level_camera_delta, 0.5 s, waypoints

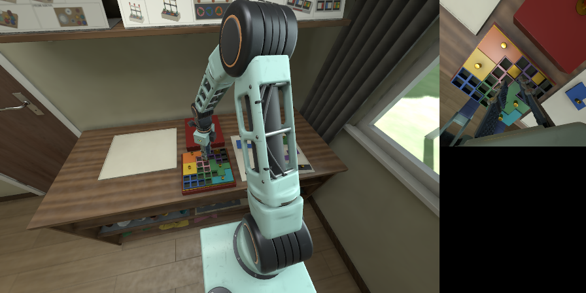R -70 616 468, -1 100 1, 37 0 93, 29. Base. Camera 734, 0 77 64, 100 0 0

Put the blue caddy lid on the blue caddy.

R676519605500507499500 B500500500
